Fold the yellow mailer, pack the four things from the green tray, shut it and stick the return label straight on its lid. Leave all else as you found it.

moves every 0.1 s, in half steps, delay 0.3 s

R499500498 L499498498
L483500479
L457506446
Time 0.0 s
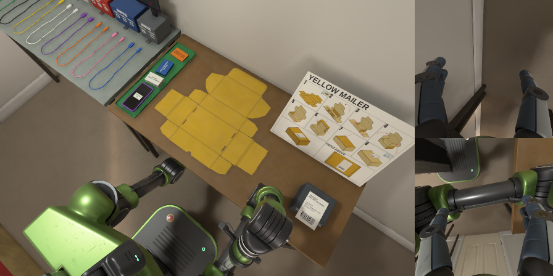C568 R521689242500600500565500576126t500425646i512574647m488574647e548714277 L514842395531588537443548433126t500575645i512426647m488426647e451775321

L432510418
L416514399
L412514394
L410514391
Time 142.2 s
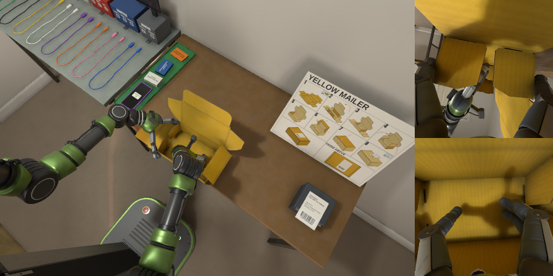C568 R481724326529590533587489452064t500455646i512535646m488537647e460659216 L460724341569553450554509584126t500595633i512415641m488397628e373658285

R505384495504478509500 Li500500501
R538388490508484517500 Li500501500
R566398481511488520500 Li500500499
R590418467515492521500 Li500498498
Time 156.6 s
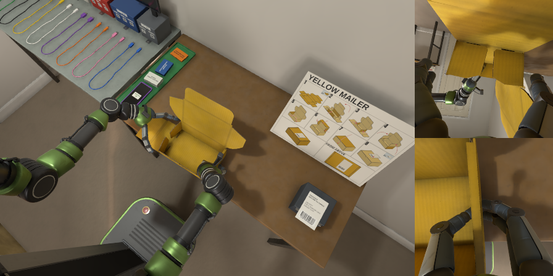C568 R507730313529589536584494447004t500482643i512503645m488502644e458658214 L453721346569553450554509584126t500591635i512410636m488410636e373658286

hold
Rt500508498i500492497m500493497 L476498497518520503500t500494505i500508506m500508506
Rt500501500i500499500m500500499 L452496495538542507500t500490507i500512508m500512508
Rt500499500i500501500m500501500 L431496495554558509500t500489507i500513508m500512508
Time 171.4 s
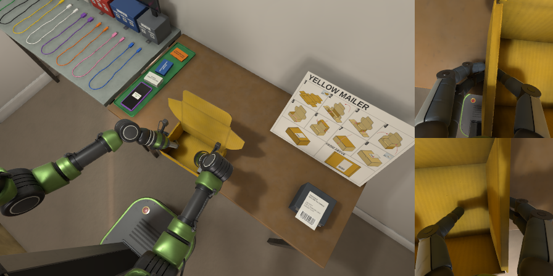C568 R501731315519598511584490446072t500455645i512544647m488544647e465658225 L457730345526589537584498446011t500524643i512494641m488497647e366658277

hold
hold
hold
L507496498499500498500
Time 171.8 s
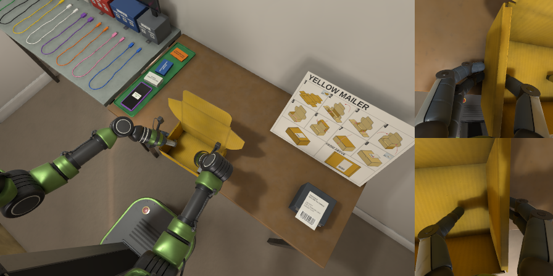C568 R501730315519598511584490446072t500455646i512544647m488544647e465658225 L456729345537588530583483447012t500524644i512493641m488497647e366658276

Rt500491500 Lm500527483
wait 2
L502494501
L498494501m500528483
hold
Lt500486496i500505499m500526484
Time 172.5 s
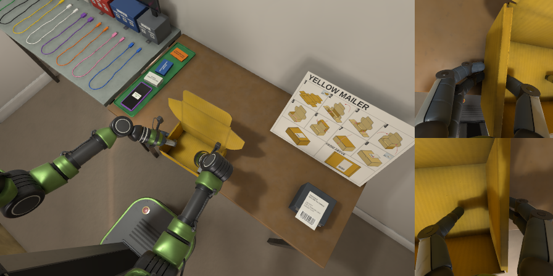C568 R502730315519598511584490446072t500455645i512544647m488544647e465658225 L456729345538588529583482447012t500524644i512493641m488497647e366658276

hold
L502494501
Lt500488496i500503500m500526484
hold
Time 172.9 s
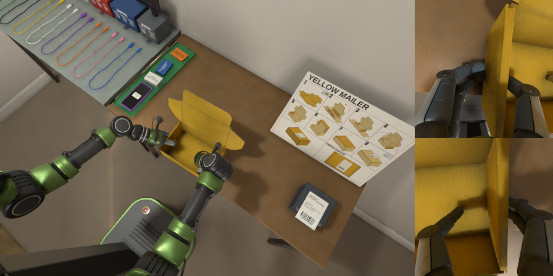C568 R502730315519598511584490446073t500454645i512544647m488544647e465658225 L456729345538588529583482447009t500523644i512495641m488499647e366658276

Li500502500
Lt500487496m500526483
hold
L502496499505500505500
L504498499510500515500
Rt500492501 L505500497514500523500
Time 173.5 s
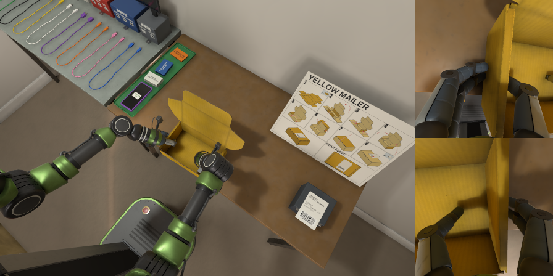C568 R502730315519598511584490446073t500454645i512544647m488544647e465658225 L456729345538588529583482447005t500521644i512499641m488499647e366658276

L505504497517498528500t500486495i500502499m500527482
L505504497517498528500
L505506497518498526500
L504506499512500518500
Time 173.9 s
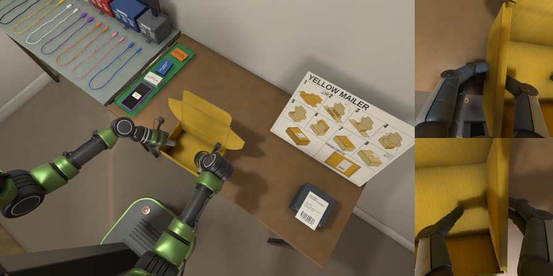C568 R502730315519598512584490446073t500454646i512544647m488544647e465658225 L456729345531589534583492445004t500521644i512499641m488499646e366658277

Lt500488496i500504498m500526483
hold
Rt500493500
L500508500499498502500
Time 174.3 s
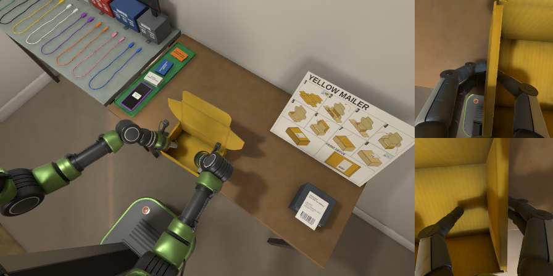C568 R502730315519598512584490446073t500454646i512544647m488544647e465658225 L456729345520589542584507446004t500520643i512498641m488500646e366658278

hold
hold
Lt500489497i500506497
R499514498
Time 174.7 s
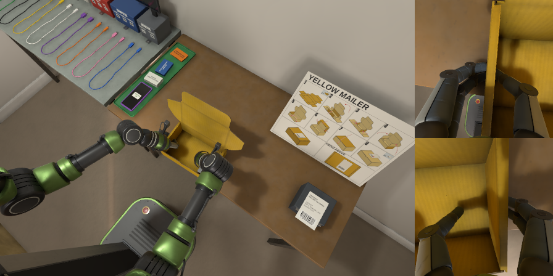C568 R502730315519598512584490446073t500454646i512544647m488544647e465658225 L456729345519588543584508446004t500520643i512498641m488500646e367658278

R498504499 L501506502
R499494502 L503504505
R503492513 L508504517498502501500
R508494529497502497500 L513504535
R515496556499504498500t500500499 L520504562500504500500
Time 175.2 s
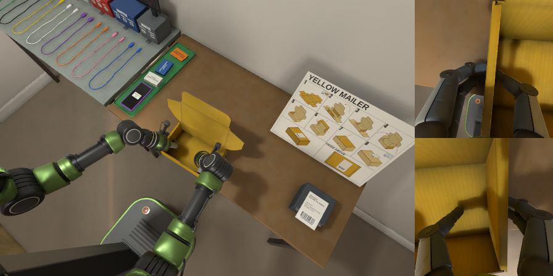C568 R502730314519598511583490446074t500453646i512544647m488544647e465658225 L457729345518589543584509446004t500520643i512498641m488500646e367658278

R522496577501506498500t500505500 L528504585500506500500
R526498591500508500500t500506500 L533504603500508500500
R529498597500508500500 L537504610499508502500
R528498591500508500500 L535504603499506502500i500506496m500523484
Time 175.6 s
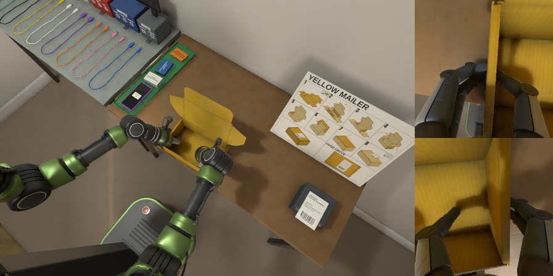C568 R504730322521597509582488445077t500450645i512544647m488544647e468657231 L460729353519589542583508444004t500521644i512498641m488501646e372659283

R524496577 L529504589500506500500
R516496554500504500500 L519504564
R509496534 L511504541
R503498518 L505502520
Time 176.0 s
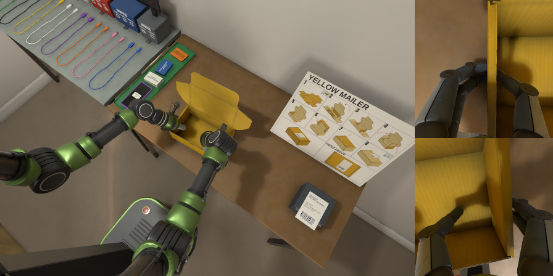C568 R508730335521597508580488441073t500454646i512544647m488544647e473654242 L465729368521589541580509441004t500521644i512499640m488502645e381657292

L502502509
hold
hold
hold
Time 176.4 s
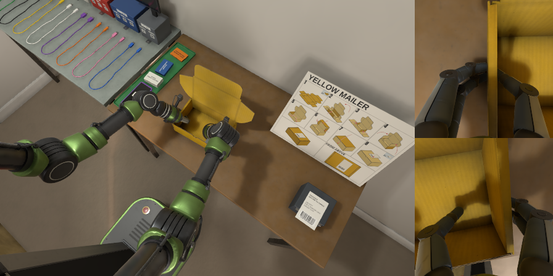C568 R510729341521597508579488440073t500454646i512544647m488544647e476651250 L468729374522589541580508440004t500522644i512499640m488502645e386656299

hold
R501506498 Li500507497m500522486
R499512498500502500500
R499512498
R497510495 L498504499499502502500
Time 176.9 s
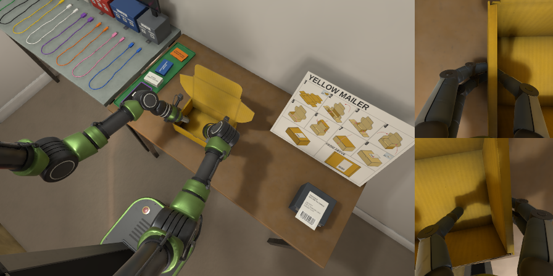C568 R510730341521597508579488440073t500454646i512544647m488544647e476650250 L468729375522589541580508440004t500522644i512499640m488502645e387655300

R493508490501504498500 L496504499499504502500
R487508486501508498500 L494504498499508502500
R481508480498512499500 L492504498500510500500
R476508475498512499500 L492504498500512500500
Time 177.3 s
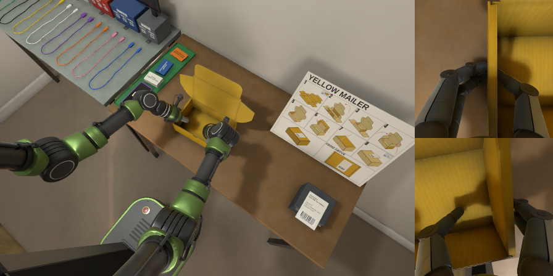C568 R510730341521597509579489440072t500455645i512544647m488544647e476650250 L468729375522589541579509439004t500522644i512499640m488503645e387655300

R476508475496512499500 L491504495500512500500
R477508477496510499500 L491504495499510502500
R484508483 L493504496499508502500
Lt500486496i500508495m500520486
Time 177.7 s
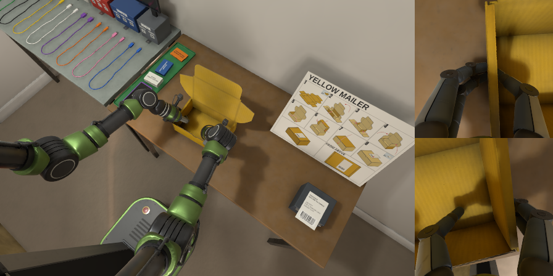C568 R507730338521597508575489434072t500455645i512544647m488544647e474652246 L467729375524588540575509435004t500522644i512499640m488503645e387655300

hold
Rt500499500
hold
Lm500519487
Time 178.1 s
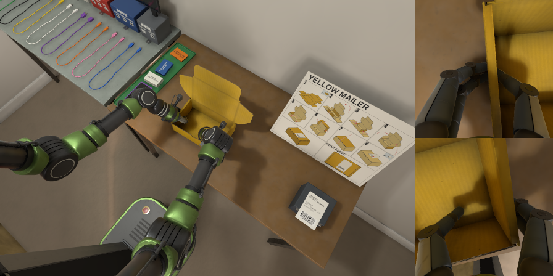C568 R505730337521597507573489432072t500455645i512544647m488544647e472653244 L467729375525588539573509432004t500522644i512499640m488503645e387655301

R495506495
R497498497 L498502499
R500490500496498499500 L500500500
R503488497488492507500
R506490493479484515500t500499501 L500500500
R508492488471478521500t500500501
R506496485468476524500t500501500
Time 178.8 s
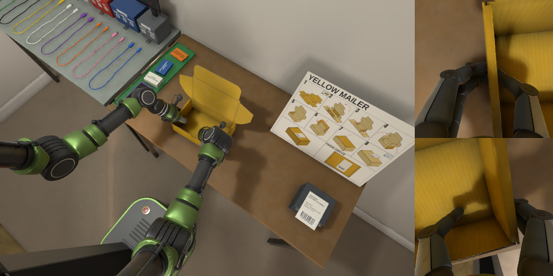C568 R505730337520598505573488433073t500454645i512544647m488544647e473653245 L467729375525589539573509432004t500522644i512499640m488503645e387655301

R501496482474482518500
R493496479
R486498477495498505500 L499500498500496500500
R480498476498504501500 L497500495500490500500
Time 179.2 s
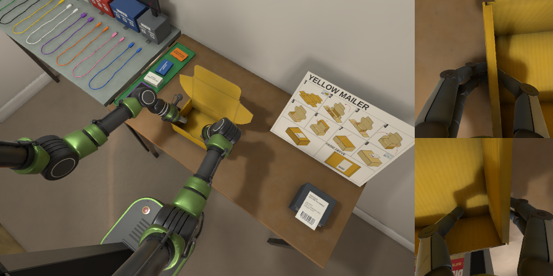C568 R506729335509599492582488444072t500455646i512544647m488544647e479648254 L467729375525589539573509432004t500522644i512499640m488503645e387655301

R479498479499508502500 L497500495500488500500
R480498482500510500500 L497500495500486500500
R482500484500510500500 L497500497500488500500t500489497i500507496m500517489
R485500487500508500500 L499500498500490500500t500486496i500508495m500519488
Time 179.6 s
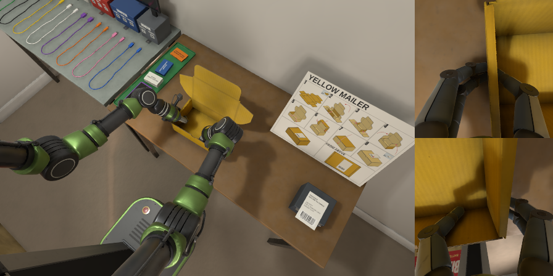C568 R504729331507599489582488444072t500455646i512544647m488544647e477650252 L467729375524589539575508435004t500522644i512499640m488503645e386655300

Lm500520487
Rt500499500 L498500499
hold
hold
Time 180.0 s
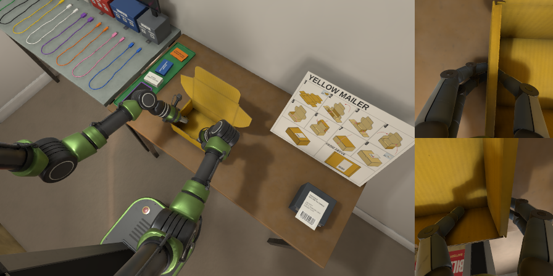C568 R501729329507599489579488440072t500455646i512544647m488544647e475651249 L466729374522589540579508439004t500522644i512500640m488502646e386656299

Lt500493498i500504498m500511494
Lt500499500i500500501m500501500
Lt500502500i500498500m500499500
Lt500503500i500497500m500498500
Lt500503500i500496500m500497499
Lt500508501i500488503m500488500
Lt500519501i500476505m500476500
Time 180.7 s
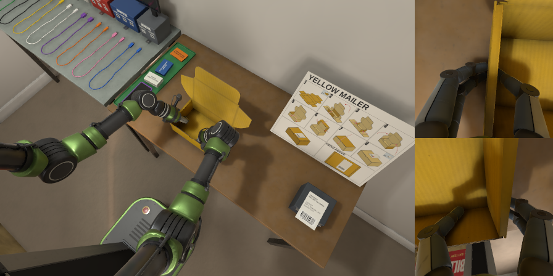C568 R501729329506599489579488440072t500455646i512544647m488544647e475651249 L466729374522589540579508439008t500524644i512498640m488500646e386656299

Lt500519501i500472505m500471501
Lt500511500i500478503
Lt500501500i500487502m500483500
Lt500496500i500493501
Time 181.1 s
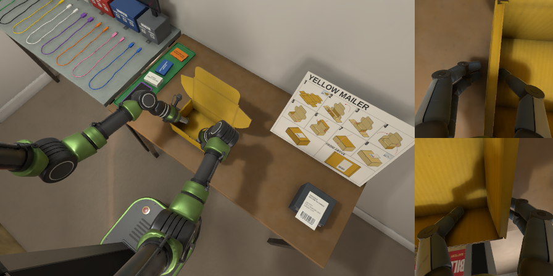C568 R501729329506599489579488440073t500454646i512544647m488544647e475651249 L466730375522589541579508440046t500541646i512477645m488480646e386656299

Lt500495500
R507488506
R519470522
R532448532 L499480498
